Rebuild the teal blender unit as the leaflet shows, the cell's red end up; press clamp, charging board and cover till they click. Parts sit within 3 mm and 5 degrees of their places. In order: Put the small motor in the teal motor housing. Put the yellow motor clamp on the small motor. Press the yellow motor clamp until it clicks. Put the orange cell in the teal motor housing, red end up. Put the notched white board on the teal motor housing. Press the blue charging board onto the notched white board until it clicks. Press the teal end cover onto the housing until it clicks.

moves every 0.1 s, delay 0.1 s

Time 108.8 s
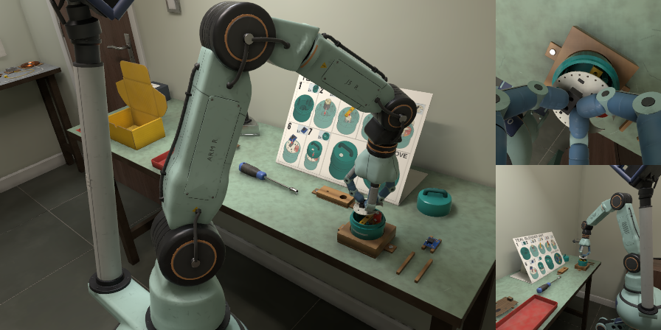C530 R555646447486599510571517432006t500481634i506504631m494504631e492537420

R502505500503500510500
R501505499503500508500
R500505499503499506500
R500505500502500504500
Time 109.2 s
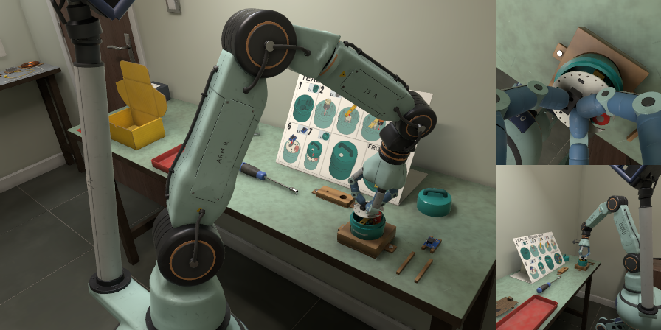C530 R555648447473595515569530433006t500481634i506504631m494504631e500540421

R501505500501500502500
R500505500500500501500
R500505500500500501500
R500505500
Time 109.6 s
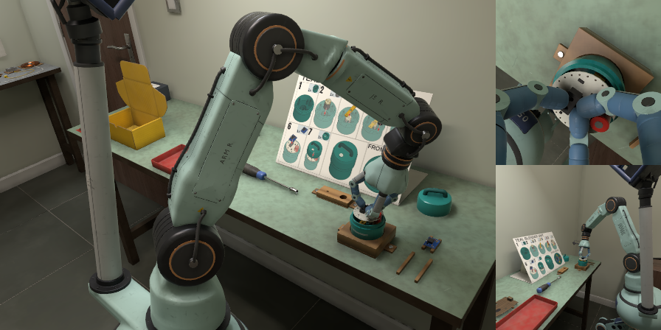C530 R555650447470594516568533434006t500481634i506504631m494504631e503542421

R500505500
R500504500
R500503500
hold
